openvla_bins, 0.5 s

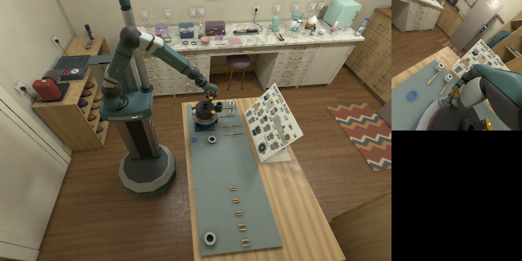R 97 -215 1260, 0 62 78, 100 -8 6, 8, tips 16 31 125, 17 63 126, 7 44 69. Base. Camera 1921, 0 -63 -78

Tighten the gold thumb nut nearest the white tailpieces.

128 128 128 128 128 128 42 120 113 132 131 143 132 128 128 128 128 128 128
